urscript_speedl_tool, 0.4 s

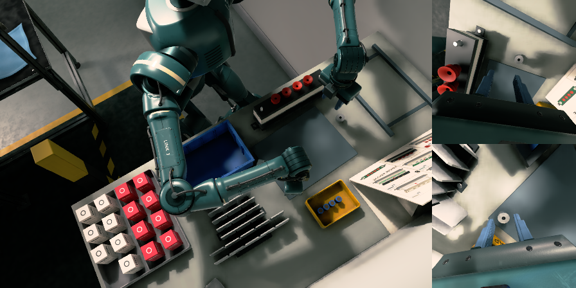R 100 980 251, 0 100 0, 1 0 100, 41. L 245 918 493, 0 100 1, 63 1 -78, 42. Base. Camera 1028, -12 92 37, 99 13 0

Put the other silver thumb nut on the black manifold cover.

speedl(in_tool([0.000, 0.000, 0.000, 0.00, 0.00, 0.00]), a=5) # right
rq_move(159) # right
speedl(in_tool([0.050, 0.084, 0.141, 0.00, 0.00, -0.14]), a=5) # left
rq_move(158) # left
set_base([0.000, 0.000, 0.000])
